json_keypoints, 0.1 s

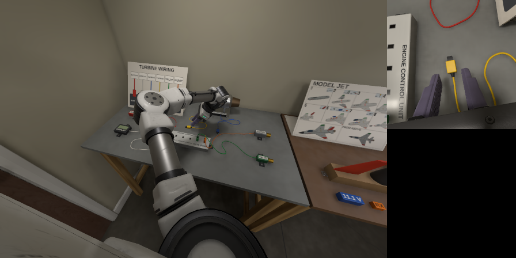R 785 194 52, -11 56 -82, 98 19 -1, 30. Camera 248 25 550, 68 21 -70, 30 -95 0
{"arm": {"points": [799.1, 126.4, 150.2, 760.9, 189.3, 52.2, 809.9, 198.8, 51.9]}}

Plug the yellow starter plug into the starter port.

{"arm": {"points": [795.5, 140.1, 125.3, 757.6, 203.0, 27.2, 806.6, 212.4, 27.0]}}
